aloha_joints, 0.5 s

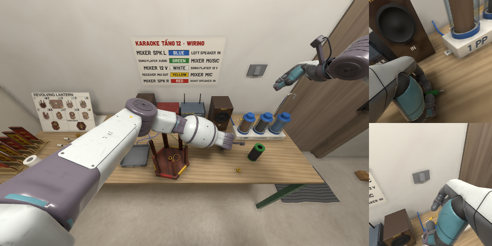R joints 98 85 -81 121 62 -60 95, 645 -420 465, 36 44 -82, 77 -64 -1, 15, tips 24 33 133, 26 83 135, 9 54 93. L joints 83 -1 -116 80 35 -63 110, 629 -259 -1, 0 -10 -100, -100 1 0, 0, tips 24 -42 133, 27 -69 135, 9 -55 92. Torso joints 560. Base. Head 0 45. Camera 121 0 743, 71 0 -71, 0 -100 0
[1.454, -0.017, -2.031, 1.403, 0.617, -1.094, 1.916, 0.00, 0.024, -0.042, 0.133, 0.027, -0.069, 0.135, 0.009, -0.055, 0.092, 1.711, 1.481, -1.410, 2.104, 1.074, -1.050, 1.656, 0.12, 0.024, 0.033, 0.133, 0.026, 0.083, 0.135, 0.009, 0.054, 0.093, 0.560, 0.000, 0.000, 0.000, -0.001, 0.784]

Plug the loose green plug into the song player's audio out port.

[1.514, 0.016, -2.002, 1.483, 0.661, -1.138, 1.909, 0.00, 0.026, -0.058, 0.125, 0.030, -0.055, 0.127, 0.009, -0.054, 0.085, 1.710, 1.480, -1.411, 2.104, 1.073, -1.050, 1.657, 0.12, 0.024, 0.034, 0.133, 0.025, 0.083, 0.135, 0.009, 0.054, 0.093, 0.560, 0.000, 0.000, 0.000, -0.002, 0.784]
